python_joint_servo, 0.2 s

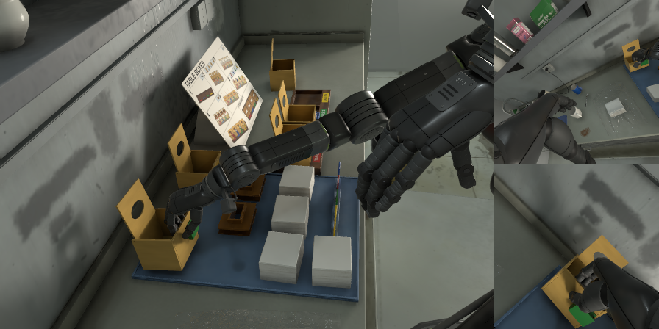R joints 67 -2 -39 25 6 -42 36, 762 -120 95, 24 -4 -97, 96 -9 25, 1, tips 15 40 124, 20 57 126, 4 53 125, -13 50 122, -28 52 109. L joints 110 58 -62 104 84 -104 43, 433 292 473, 0 0 -100, -100 0 0, 96, tips 15 12 123, 21 -106 124, 4 -106 125, -13 -107 122, -28 -104 102. Torso joints 354. Base. Camera 644 678 793, -5 -83 -56, -99 12 -9
right.servo_j([1.176, -0.038, -0.680, 0.438, 0.107, -0.735, 0.631])
right.gripper.move(0.001)
right.move_thumb(0.015, 0.040, 0.124)
right.move_index(0.020, 0.057, 0.126)
right.move_middle(0.004, 0.053, 0.125)
right.move_ring(-0.013, 0.050, 0.122)
right.move_little(-0.028, 0.052, 0.109)
left.servo_j([1.912, 1.012, -1.087, 1.818, 1.460, -1.819, 0.751])
left.gripper.move(0.096)
left.move_thumb(0.015, 0.012, 0.123)
left.move_index(0.021, -0.106, 0.124)
left.move_middle(0.004, -0.106, 0.125)
left.move_ring(-0.013, -0.107, 0.122)
left.move_little(-0.028, -0.104, 0.102)
torso.move(0.354)
base.move(0.000, 0.000, 0.000)

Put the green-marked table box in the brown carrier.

right.servo_j([1.152, -0.011, -0.679, 0.516, 0.108, -0.776, 0.630])
right.gripper.move(0.000)
right.move_thumb(0.015, 0.054, 0.119)
right.move_index(0.020, 0.047, 0.122)
right.move_middle(0.004, 0.049, 0.123)
right.move_ring(-0.012, 0.048, 0.121)
right.move_little(-0.028, 0.051, 0.109)
